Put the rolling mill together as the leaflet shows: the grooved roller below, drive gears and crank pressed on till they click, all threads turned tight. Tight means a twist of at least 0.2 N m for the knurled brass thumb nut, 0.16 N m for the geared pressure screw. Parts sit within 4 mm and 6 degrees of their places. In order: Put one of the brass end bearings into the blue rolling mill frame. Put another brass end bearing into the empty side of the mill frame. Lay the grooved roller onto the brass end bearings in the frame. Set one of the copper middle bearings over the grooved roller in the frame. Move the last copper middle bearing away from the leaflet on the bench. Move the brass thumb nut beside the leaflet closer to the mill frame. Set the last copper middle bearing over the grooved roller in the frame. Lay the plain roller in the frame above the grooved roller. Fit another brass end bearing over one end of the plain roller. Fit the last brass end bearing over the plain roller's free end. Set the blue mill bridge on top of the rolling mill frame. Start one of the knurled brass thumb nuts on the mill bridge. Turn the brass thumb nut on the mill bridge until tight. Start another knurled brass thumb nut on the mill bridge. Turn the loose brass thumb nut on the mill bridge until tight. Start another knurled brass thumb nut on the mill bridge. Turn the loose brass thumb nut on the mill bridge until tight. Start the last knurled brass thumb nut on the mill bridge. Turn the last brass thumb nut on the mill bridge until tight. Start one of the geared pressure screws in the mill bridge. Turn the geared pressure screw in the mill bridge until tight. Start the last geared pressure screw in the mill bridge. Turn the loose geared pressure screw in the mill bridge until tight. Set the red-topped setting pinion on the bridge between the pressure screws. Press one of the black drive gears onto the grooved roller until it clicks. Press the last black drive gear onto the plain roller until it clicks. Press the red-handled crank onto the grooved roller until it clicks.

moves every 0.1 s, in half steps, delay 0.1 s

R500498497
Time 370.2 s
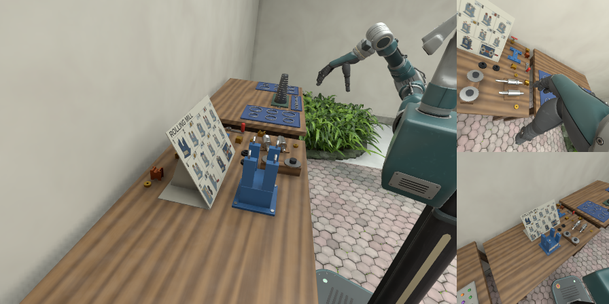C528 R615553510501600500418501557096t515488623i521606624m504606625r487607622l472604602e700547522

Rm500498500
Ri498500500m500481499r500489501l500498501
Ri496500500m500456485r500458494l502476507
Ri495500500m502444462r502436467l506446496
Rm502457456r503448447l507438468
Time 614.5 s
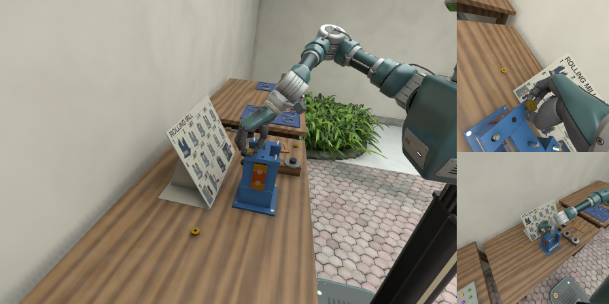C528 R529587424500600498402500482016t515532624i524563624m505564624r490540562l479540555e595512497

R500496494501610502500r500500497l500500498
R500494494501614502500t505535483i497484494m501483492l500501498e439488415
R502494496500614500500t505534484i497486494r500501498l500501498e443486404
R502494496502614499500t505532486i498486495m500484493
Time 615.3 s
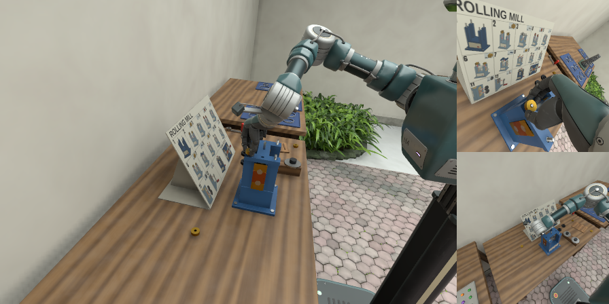C528 R528588424499600499492501600017t514532624i524563625m506565625r490541557l478541551e573515464

R503494495499614498500r500501499
R502492493499614498500
R503494495499612498500
R503494495499612498500t503531486i497484494m499483492r500501499
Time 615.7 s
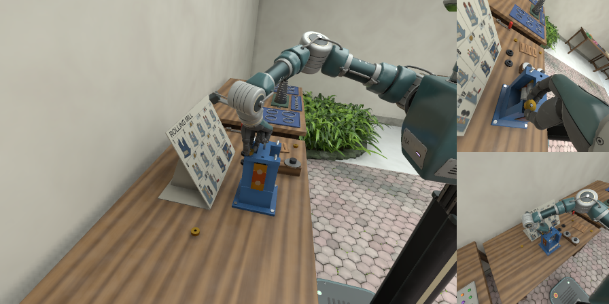C528 R527588424499600499558501582017t516532624i524564625m506565625r490542556l478542551e570517457

R503494495497614500500
R503494495497614500500
R505494493497614500500
R505496493497614500500t503532485i498483494m500483492
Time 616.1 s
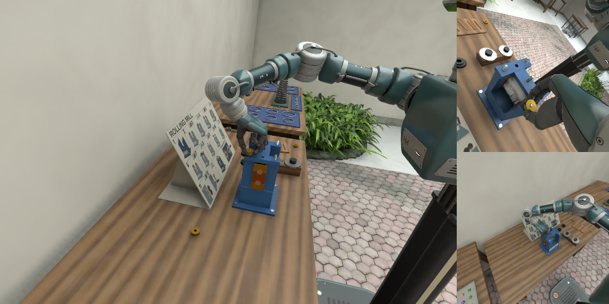C528 R527588424499600500600501506017t517532624i523564625m505564625r490543556l478542551e569525461

R506496495497614500500
R505496496497614500500t502533485
R503496495498614501500i498485494
R503496495498614501500e553484591
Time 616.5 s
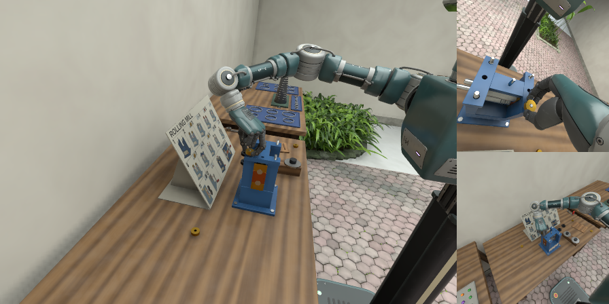C528 R528588425500600500580500441017t517531624i524563625m507564625r490543556l478542551e573527472

R505498493497614503500t501532486i497486495m499485493
R503498495498614501500
R503498495498614501500
R503498495498616501500
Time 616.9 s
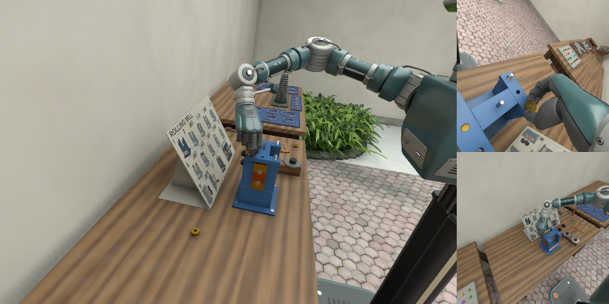C528 R528587425500600500514500401017t515531624i523563625m506564625r490543556l478542551e585522490

R502498496497596503500
R502498496497552503500
R502498496498516501500
hold
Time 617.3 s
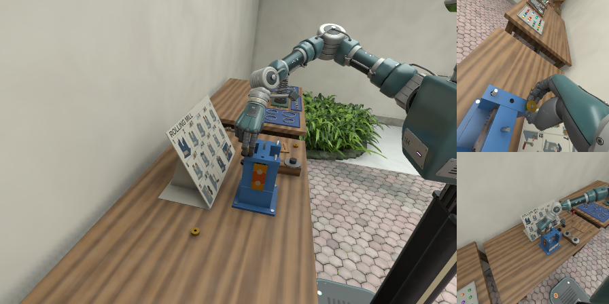C528 R528587424499600498462498408017t513531624i523562624m506564625r490543556l478542551e594512497

Rt505532487i499488496
Rt503518494i499493498m500491496
R500498497500498500500t500502500i500499500m500499500
R500498497500488500500t500499500i499501500m500501500
R500498497500474500500t500499500i500502500m500502500
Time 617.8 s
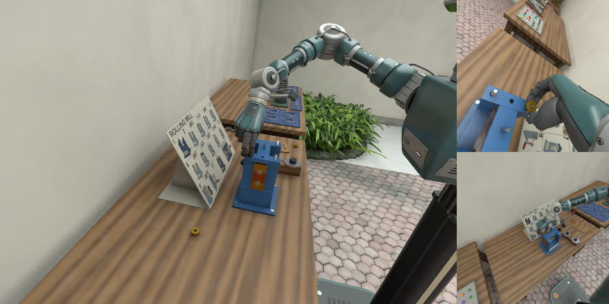C528 R528587424499600498463498407019t513529624i523563625m506564625r490543556l478542551e594512497

R500498497500452500500t500499499i500502500m500502500
R500498497502420499500t500499499i500503500m500503500
R499498496500396500500t500494499i500507500m500506500r500498502l500499501
R498498494500386500500m500504500r500498506l501498506
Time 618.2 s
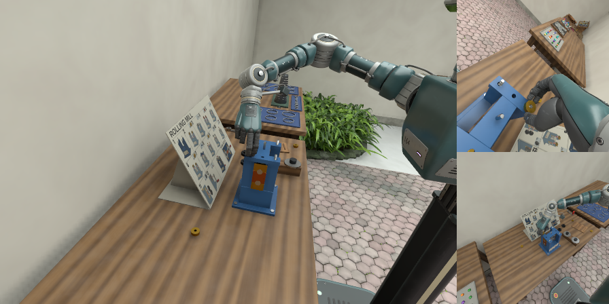C528 R528587424500600499503499400025t514527624i523566625m506567625r490543556l478542551e590519495

R500498494500384500500t501496500m500503500r500499505l500499504e432526413
R502496496500384500500t501499501r500499503l500499503
R502496496500384500500r500500505l500500502
R502496496502384499500i501500501
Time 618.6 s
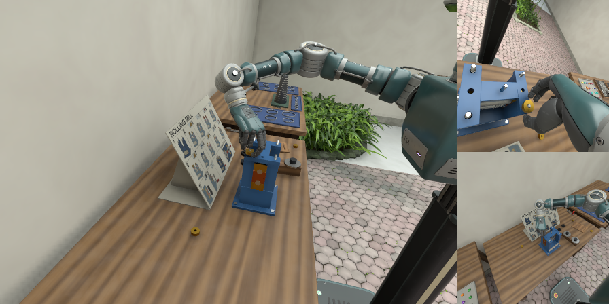C528 R527587424499600498574500433034t515522624i523571625m506571625r490541561l478540555e577525480

R503498495502384499500r500500504
R503496495503386500500l500500502
R503496495503386500500e483480432
R503496497503384500500e491462444
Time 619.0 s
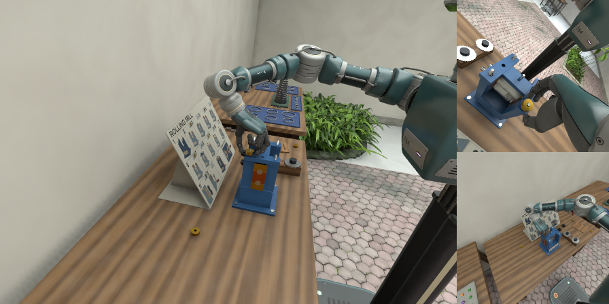C528 R527587423499600497600501507034t515522625i524571626m506571625r490540566l478540558e570527463

R503498497503384500500l501500501
R503498497503386500500e504460480
R503498497501386502500
R503498497501386502500l500499501
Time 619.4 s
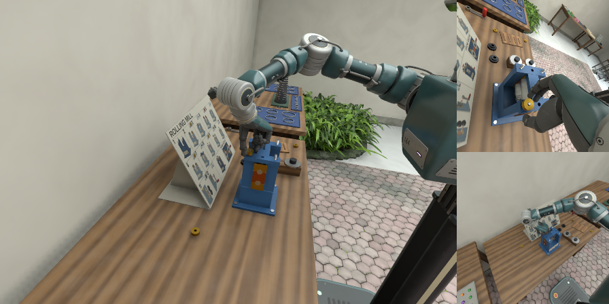C528 R528587423500600498563501577034t515522625i524571626m506571625r490540566l479540559e569519456

R504500499500388500500
R504500499500388500500
R503500500500386500500
R503500500501386502500
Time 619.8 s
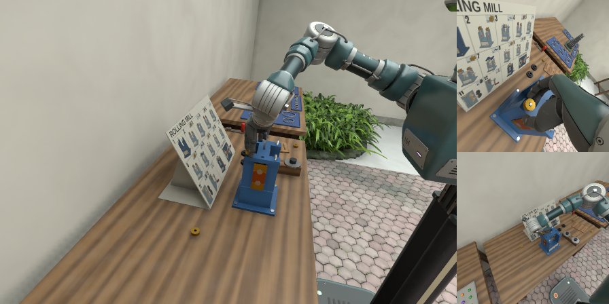C528 R528587423500600498488502599034t515522625i524571626m506571625r490540566l478539560e573511461

R503502500501388502500
R503500500500388500500
R503500500502386499500
R501502502500386500500
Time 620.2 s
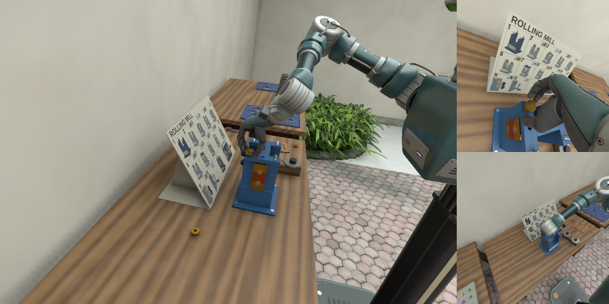C528 R529587423500600498420501560034t515522625i524571626m506571625r490540566l478539560e581507476

R501504502500388500500
R501502502500392500500
R501502502500400500500
R500502500500416500500e534510539
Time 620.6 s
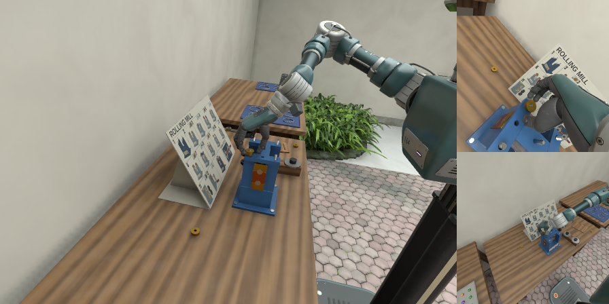C528 R529587424500600499401500486034t515522625i524571626m506571625r490540566l478539560e592510493

R500502500499428498500
R499502498499434498500
R497500500498454501500
R499500498498478501500
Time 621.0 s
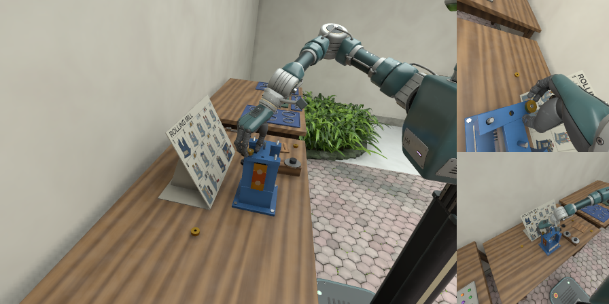C528 R529587424500600499420499440034t515522625i524571626m506571625r490540566l478539560e597512499

hold
hold
Rt500502500i500497500
R502500499500502500500t500507500i500493500m500494501
R502500499500506500500t500511500m500489501
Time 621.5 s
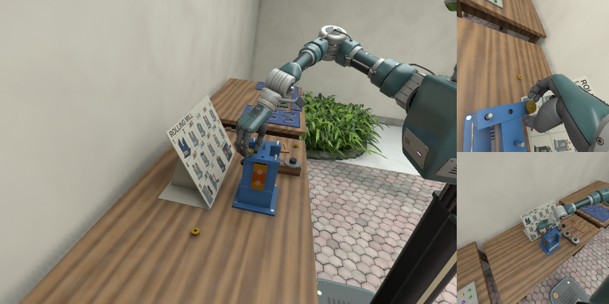C528 R528587424500600498423499436034t515522625i524571626m506571625r490540566l478539560e597513500

R503498497500512500500t500505500i500493500m500490500
R502498496501526502500t500502500i500495500
R503500495503542500500t502515495i499492497m499493496r500500499l500501499
R503500495502562499500t504530489i497487495m499487493r500500497l501500497e485512492
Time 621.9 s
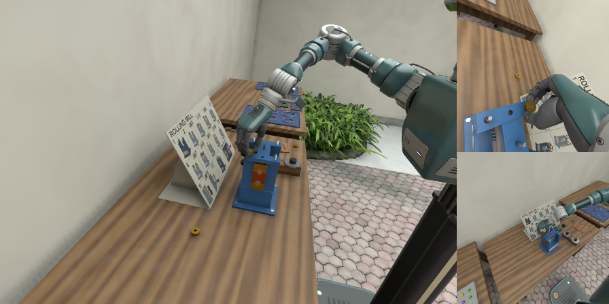C528 R528587424499600498417499444021t514527625i524563626m507564626r490540566l478539560e597512499

R503498495500580500500t505532487i497486495m499486493l501501497e474534488
R502496496498596501500t506533486i497485494m499483492r500500497
R500494494500606503500t506533485i498484493r500500497l501501497
R502494493501612502500t504529487i498485494m500484492
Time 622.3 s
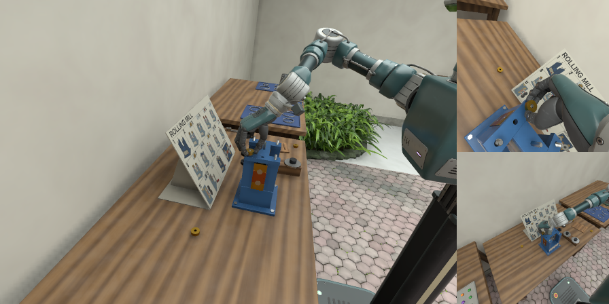C528 R529588424500600498400500492017t514531624i524562625m506564625r490540563l479540557e592515496

R502494493500614500500t503528488r500500497
R502494493500614500500i497486495m500483492r500500497l500500498e443488407
R502492493500614500500l500500498
R502492493500614500500t505526489i497487495r500501497l500500498
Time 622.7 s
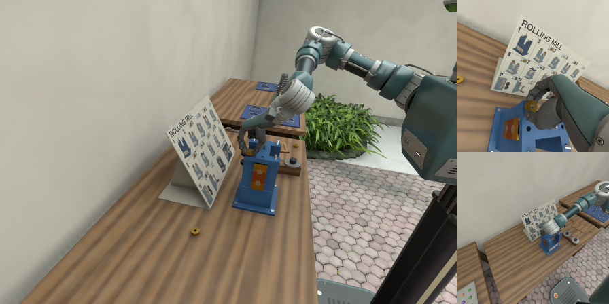C528 R528588423500600498424501565016t514532624i525562625m507565626r490540560l479540554e580514479

R502492493500614500500t505525490m499483492l500501498e461518422
R503492492499612498500t505524490e470504423
R503492492499612498500r499501499
R502492490499614498500l500501499
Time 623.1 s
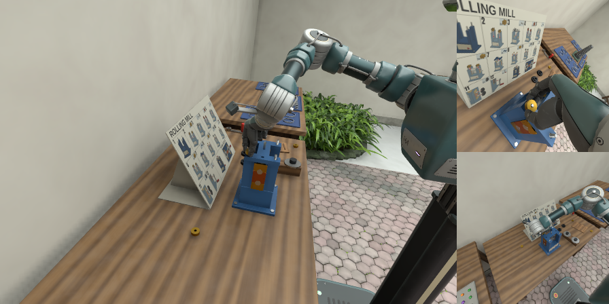C528 R528588424499600499494501600017t515532624i524563625m506565626r491541557l479541551e572515464

R501492492499614498500t503525490i497485495m499482492r499502499
R502492493497614500500
R502492493497614500500t502525490i497483494
R502492493497614500500
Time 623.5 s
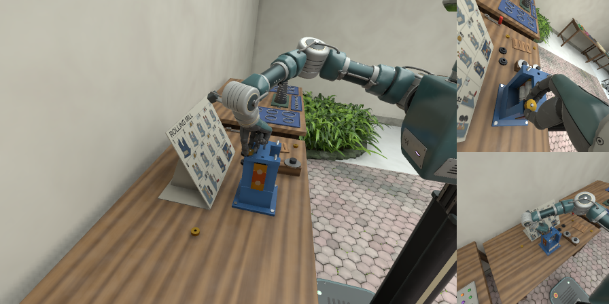C528 R527588424499600500567501574017t517533623i524564626m506565626r490543556l478542551e569522457

R502492493497614500500
R502494493496614501500t500524490i497484494m499483492
R502494493497614503500
R502494493497614503500t499524491i497485495m499485493
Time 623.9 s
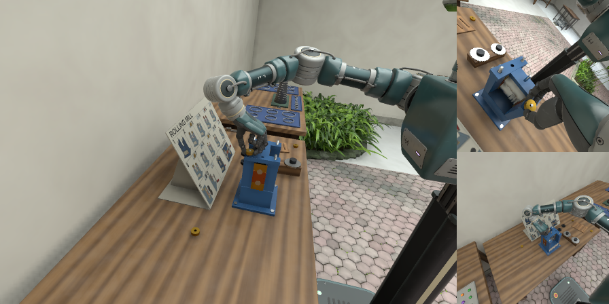C528 R527588424500600500600500504017t518532624i525563626m506564626r490543556l478542551e569528461

R502494493496614501500e533500583
R502496493496616501500
R500496494496616501500t499525490i497488495
R500496494497616503500
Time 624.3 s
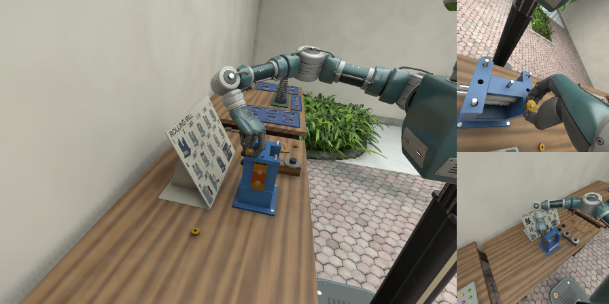C528 R528588425500600500566500425017t516530624i524561625m506563625r490543556l478542551e579528483

R500496494497616503500t500524491i498490496m500487494e568470584
R500496494498616501500t501526490i498489496
R499496496498616501500t502528488i498488496m499486493
R499496496498590501500m499485493
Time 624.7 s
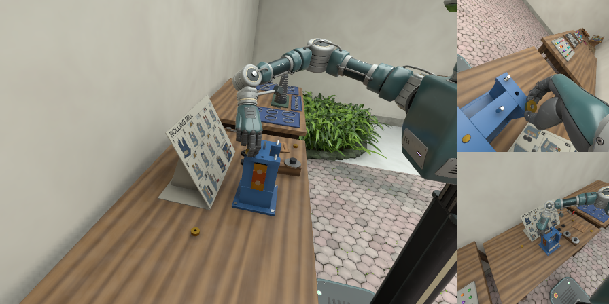C528 R528588424500600500492500400017t514530624i524561625m507564625r490543556l478542551e591519496

R500496497497548503500
Rt502525491i498490497m500486494
Rt503527489i498489496m499485493
Rt503529489
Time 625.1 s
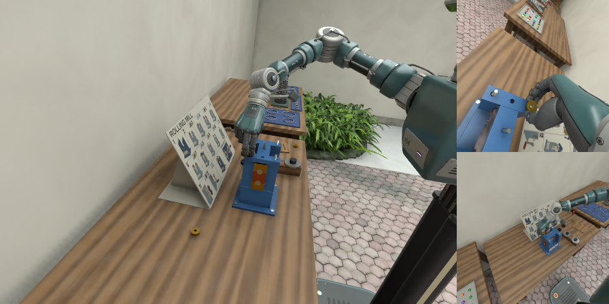C528 R528588424500600499462498408017t514530624i524561625m507564625r490543556l478542551e594514498

R500496497500498500500t501515496i499494498m499492497
R500496497500496500500t500499500i499500500m500499500
R499496496500488500500i500501500m500501500
R500496497500474500500t500499500i500502500m500502500
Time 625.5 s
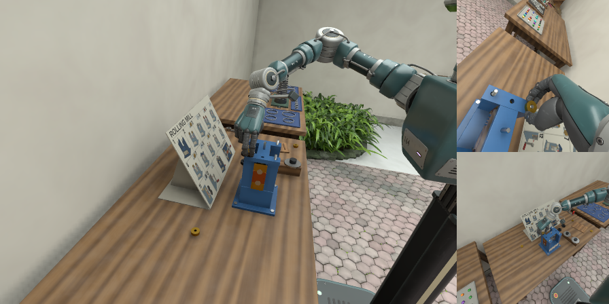C528 R528587424500600499465498406020t514528624i524562625m507564626r490543556l478542551e594515498

R499498498500448500500t500499500i500502500m500502500
R499498498500416500500t499499500i500503500m500503500
R499498496500394500500t500495500i500508500m500506500r500499504l500499503
R499498496500384500500i499509500
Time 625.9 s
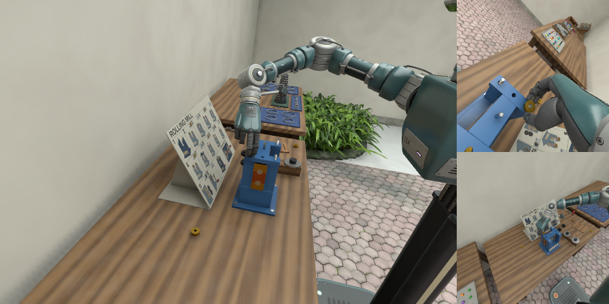C528 R528587424499600499516499401026t514526624i524566625m507568626r490543556l478542551e586525492

R500496494500382500500i499506500r500498507l501498506
R502496496500382500500t501499500i500501500l500499503
R502496496502384499500i500499500r500500504
R502496496503384500500m499500500r500500502l500500502
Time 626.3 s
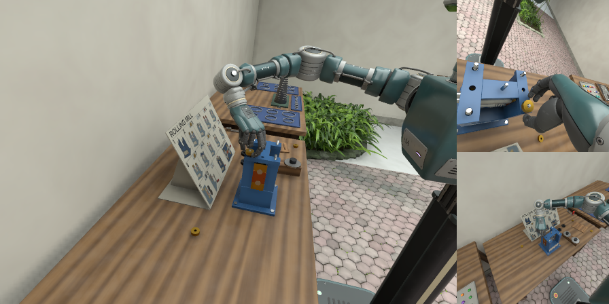C528 R527587424499600498583499444034t515522624i524571625m507572626r490541563l478540556e574529474

R500496494503382500500r500500502e464494404
R500496494503382500500e476476415
R502498496503384500500r500500502l501500502e486460430
R503498497503384503500e494448447
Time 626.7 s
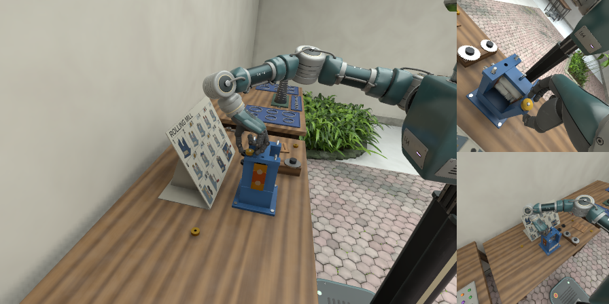C528 R527587423500600498597501523034t515522624i524571625m506572626r490541565l478540558e569525458

R503498497503384503500e502448466
R503498497501384502500r500499500l500499501
R503500497502384499500
R503500497502384499500
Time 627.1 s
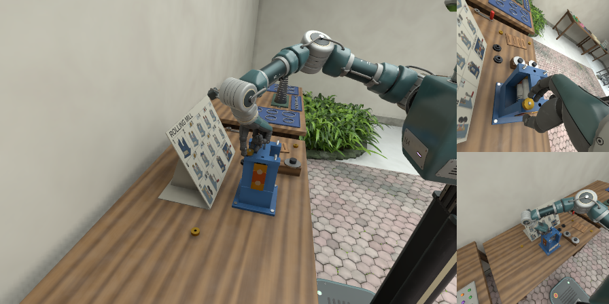C528 R527587423499600498558502581034t515522624i524572625m506572626r490540566l479539560e570517455

R503500497501384502500e521458530
R504500499501384502500
R506500500500384500500e528478563
R504502499500386500500
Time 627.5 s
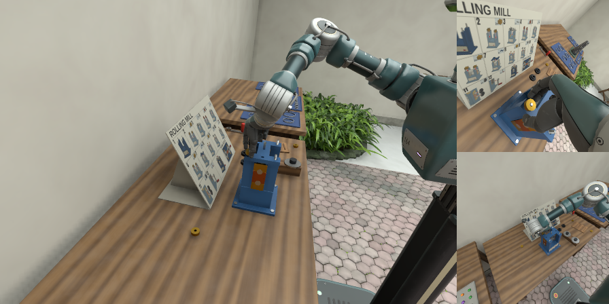C528 R528587423500600499469501595034t515522624i524571625m506572626r490540566l478539560e575508464

R503502500500386500500
R503500500500384500500
R503500500501408502500
R503500500501452502500
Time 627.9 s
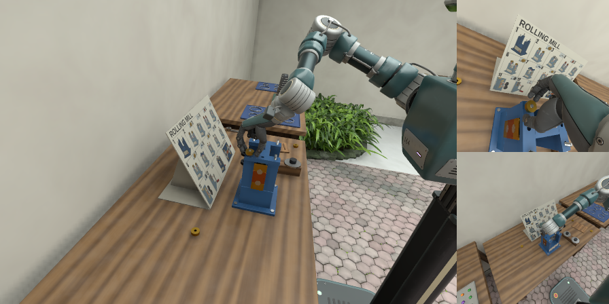C528 R529587423500600498415501553034t515522624i524571625m506572626r490540566l478539560e582506477

hold
hold
hold
R503500500t500505500i500494500m500494500
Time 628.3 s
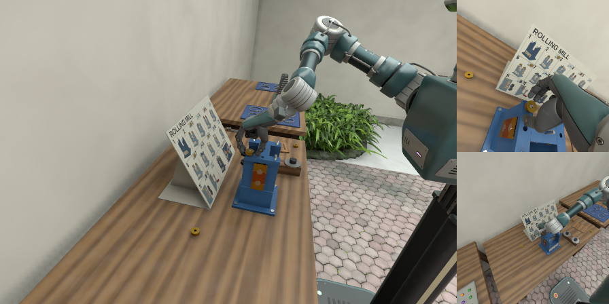C528 R528587423500600499409500542034t515522624i524571625m506572626r490540566l478539560e585507482

R503502500500502500500t500511500i500489500m500489500
R502502499500506500500t501510498i500495499m500495498r500500499l501500499
R502500499500512500500t502522493i499491497m500490495r500500497l501501498
R503500497500526500500t504532485i498486494m499484492l501500497
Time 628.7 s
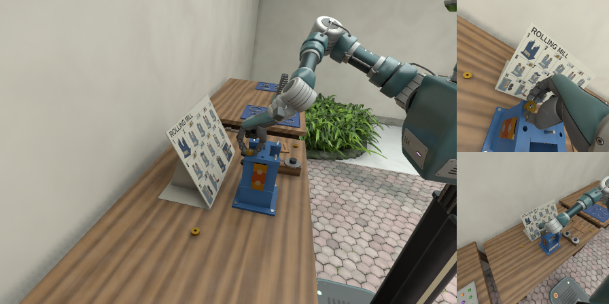C528 R528587423500600499410500544020t515530624i524564625m506566625r490540566l479539559e584507482

R502498496500542500500t504534484i498483494m499481492r500500497l501500497
R502496496500568500500t502527488i498486495m499483493r500500497l501500497e468500445
R502496496500590500500t501522491i498488496m500485494r500500497
R500496494500602500500r500500497l500500498
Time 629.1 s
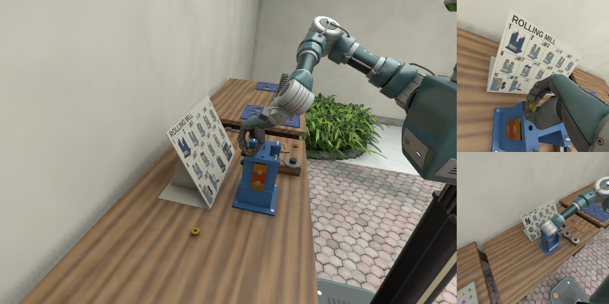C528 R528588423500600498432501574016t516533623i524563624m505566625r490540562l479539556e580507476

R503496495500604500500t502526488i497487495m500483493r500501497l500500498
R503496495500602500500t503530486i497484494m500481492l500500498
R503496495499602498500t503533484i497482494m500479491r500501497l500501498e474530449
R505496493499602498500i498482493r500501498
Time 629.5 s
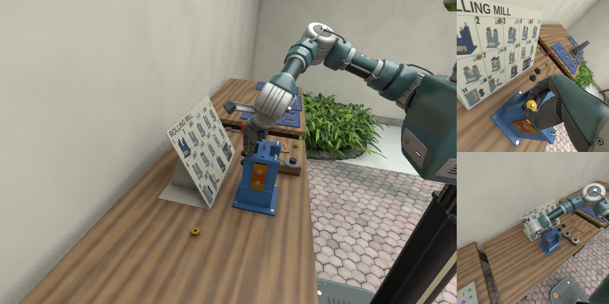C528 R528588423499600499498501600016t516534623i523564625m506566625r490540559l479539553e573512463

R505496493500604500500l500501499
R505496493500602500500m498479490r500501499l500501499
R505496493497602500500
R505496493497602500500t501532484r500501499l500501499
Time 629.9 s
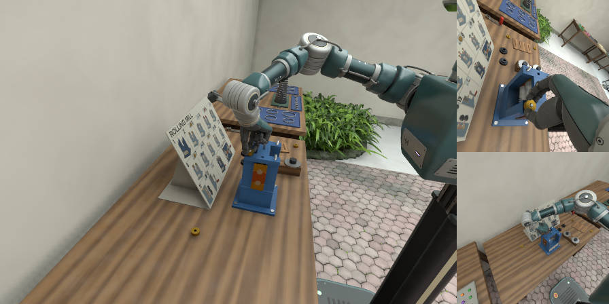C528 R527588424499600500565501576016t517534623i525563625m507566625r490541557l478541552e570518456

R505496493497604500500
R503496492497604500500e500522518
R503496492498598501500t503532485i496484494m499480491r499501499
R505496490498576501500
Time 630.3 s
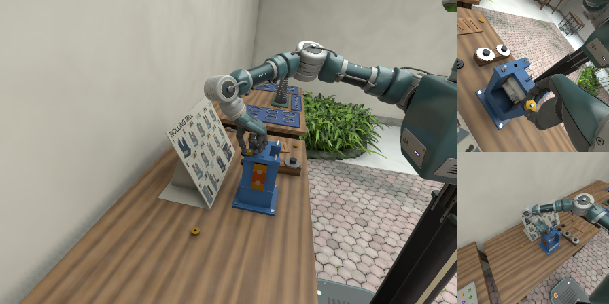C528 R527588425500600499599500513015t512534623i526562624m506566625r490542556l478542551e569524458

R505496488497552500500t508530486i496487495m499481491
R504496486497540500500t510529487
R504496486498536501500t511528488i496490496m499482492
R504496486497536503500t512527488
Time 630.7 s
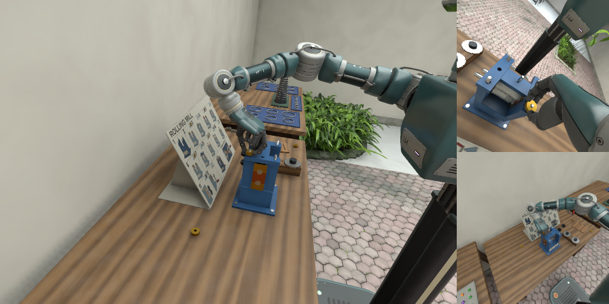C528 R527588425500600500597499476015t509533623i525560624m506566625r490543556l478542551e571525464

R502496487497536503500t512527489m500484493
R502498487497536503500t513527489m499484493
R501498486498536501500
R501498486498536501500t514528488
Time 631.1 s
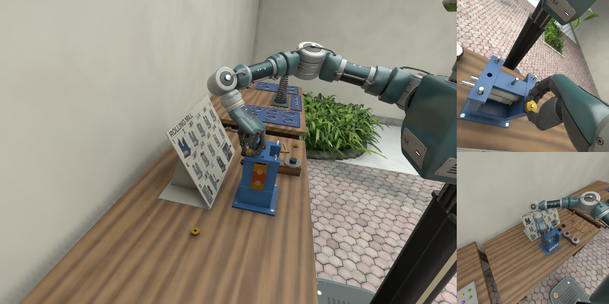C528 R528588425500600500589500454015t509532623i525560624m506566625r490543556l478542551e572525470

R501498486497536503500
R499498487497536503500t516528488
R499498487497536503500
R499498487498538501500t517529487
